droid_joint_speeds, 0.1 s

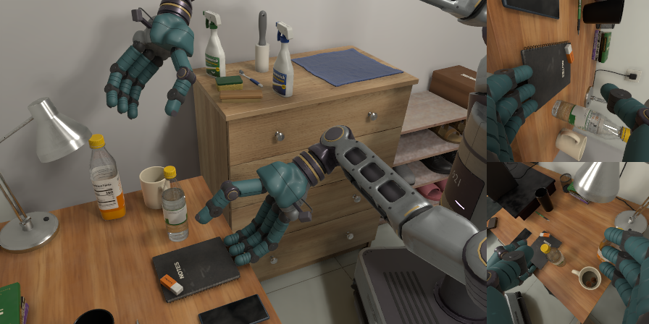R joints -2 63 -12 40 40 67 17, 1009 -22 339, 26 70 -67, 85 -49 -19, 129, tips 0 -80 232, 37 77 234, 0 77 234, -37 77 234. L joints 47 96 64 115 5 -95 93, 827 171 92, 81 33 -48, 45 17 88, 124, tips 0 77 232, 37 -75 234, 0 -75 235, -37 -75 234. Torso joints 31. Camera 793 871 767, -2 -83 -56, -100 3 -1

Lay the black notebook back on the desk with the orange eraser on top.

[0.00, 0.00, 0.00, 0.00, 0.00, 0.00, 0.00, 0.36, 0.000, 0.000, 0.000, 0.000, 0.000, 0.000, 0.000, 0.000, 0.000, 0.000, 0.000, 0.000, -0.01, -0.01, 0.02, -0.08, 0.02, 0.08, -0.02, 0.38, 0.000, 0.000, 0.000, 0.000, 0.000, 0.000, 0.000, 0.000, 0.000, 0.000, 0.000, 0.000, 0.000]
